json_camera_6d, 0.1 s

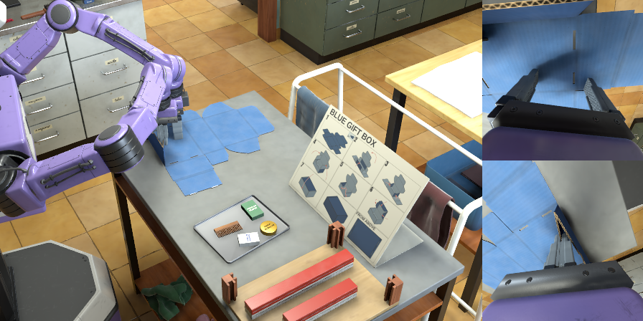R -227 -61 1792, 1 77 63, -99 8 -8, 1. L -202 -107 1913, 3 77 63, -20 -62 76, 90. Base. Camera 1140, -1 -77 -63
{"right": {"position": [-0.227, -0.061, 1.792], "rotation": [0.116, 0.629, -0.769, -0.993, 0.084, -0.082], "gripper": 0.001}, "left": {"position": [-0.202, -0.107, 1.913], "rotation": [-0.980, 0.145, -0.137, -0.198, -0.618, 0.761], "gripper": 0.090}, "base": [0.000, 0.000, 0.000]}

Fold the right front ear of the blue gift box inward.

{"right": {"position": [-0.201, -0.056, 1.795], "rotation": [-0.256, 0.616, -0.745, -0.966, -0.153, 0.206], "gripper": 0.000}, "left": {"position": [-0.202, -0.089, 1.928], "rotation": [-0.983, 0.126, -0.131, -0.181, -0.618, 0.765], "gripper": 0.090}, "base": [0.000, 0.000, 0.000]}
